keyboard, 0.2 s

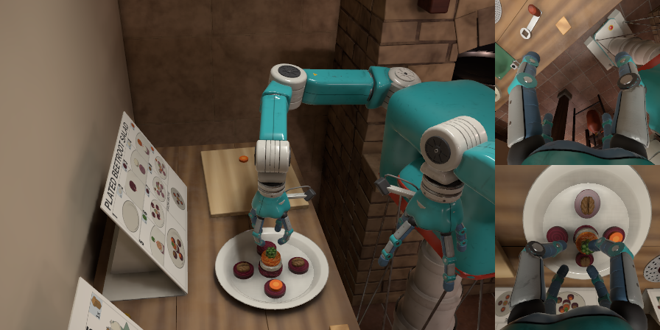R 55 736 846, 0 100 0, -62 0 -79, 47, tips 0 -30 123, 30 0 123, 0 30 123, -29 0 123. L 298 558 595, 0 100 0, -24 0 97, 126, tips 0 73 123, 73 0 123, 0 -73 123, -73 0 123. Base. Camera 835, 0 54 84, 100 0 0

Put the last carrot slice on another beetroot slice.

R> a6 w47
